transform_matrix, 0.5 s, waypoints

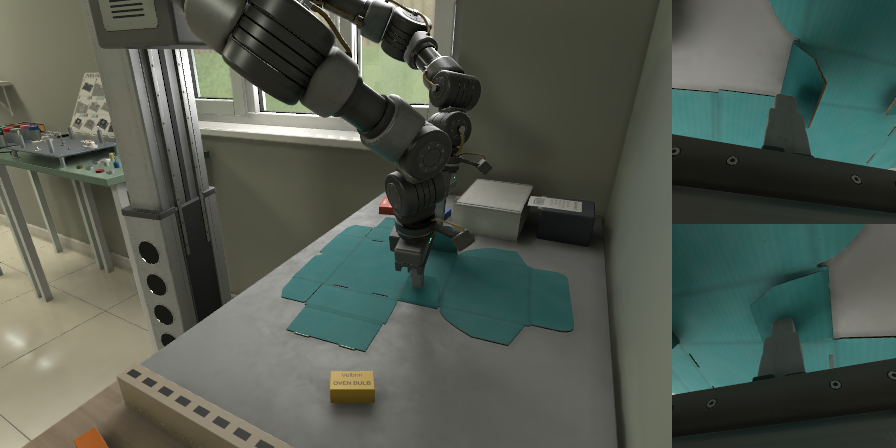R 528 -88 828, 2 28 -96, -7 -96 -28, 0. L 537 112 866, -1 -18 -98, -7 -98 18, 0. Base. Camera 626 -751 1224, -34 86 -39, 94 35 -3
right matrix: 0.997 -0.069 0.022 0.528 -0.072 -0.956 0.283 -0.088 0.001 -0.284 -0.959 0.828; gripper: 0.000
left matrix: 0.997 -0.072 -0.013 0.537 -0.073 -0.982 -0.176 0.112 0.000 0.176 -0.984 0.866; gripper: 0.000
base: 0.000 0.000 0.000

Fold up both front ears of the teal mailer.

right matrix: 0.997 -0.073 0.013 0.499 -0.074 -0.988 0.133 -0.163 0.003 -0.134 -0.991 0.870
left matrix: 0.997 -0.071 -0.006 0.422 -0.071 -0.996 -0.060 0.180 -0.002 0.060 -0.998 0.864
